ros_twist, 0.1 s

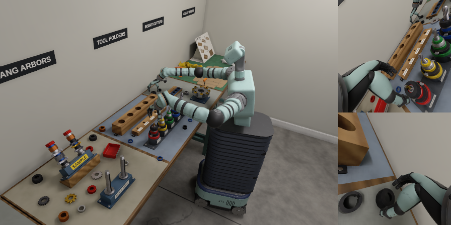R 731 -263 37, 0 0 -100, 97 25 0, 62, tips 12 2 105, 20 77 105, 5 76 106. L 551 369 201, -1 0 -100, -83 55 1, 63, tips 13 -2 104, 20 -76 106, 6 -77 105. Base. Camera 254 1501 1002, 15 -82 -55, -97 -22 6

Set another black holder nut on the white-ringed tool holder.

right_twist: {linear: {x: 0.003, y: 0.000, z: -0.066}, angular: {x: 0.00, y: 0.00, z: 0.00}}
right_gripper: {position: 0.062}
right_thumb: {thumb_x: 0.000, thumb_y: 0.000, thumb_z: 0.000}
right_index: {index_x: 0.000, index_y: 0.000, index_z: 0.000}
right_middle: {middle_x: 0.000, middle_y: 0.000, middle_z: 0.000}
left_twist: {linear: {x: 0.000, y: 0.000, z: 0.000}, angular: {x: 0.00, y: 0.00, z: 0.00}}
left_gripper: {position: 0.063}
left_thumb: {thumb_x: 0.000, thumb_y: 0.000, thumb_z: 0.000}
left_index: {index_x: 0.000, index_y: 0.000, index_z: 0.000}
left_middle: {middle_x: 0.000, middle_y: 0.000, middle_z: 0.000}
cmd_vel: {linear: {x: 0.000, y: 0.000}, angular: {z: 0.00}}
